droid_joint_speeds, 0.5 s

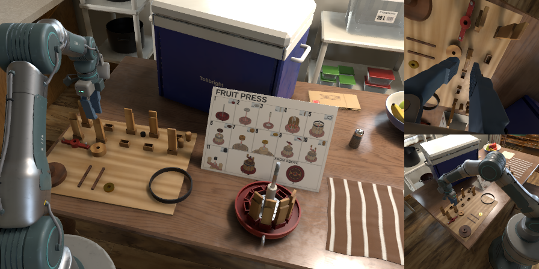R joints -7 42 82 0 57 103, 660 71 920, -1 -1 -100, 99 -12 -1, 27. Torso joints 143. Base. Camera -299 -365 1706, 74 4 -67, 7 -100 2

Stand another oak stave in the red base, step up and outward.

[0.00, 0.06, 0.07, 0.02, -0.14, -0.01, 0.70, 0.000, 0.000, 0.000, 0.000]
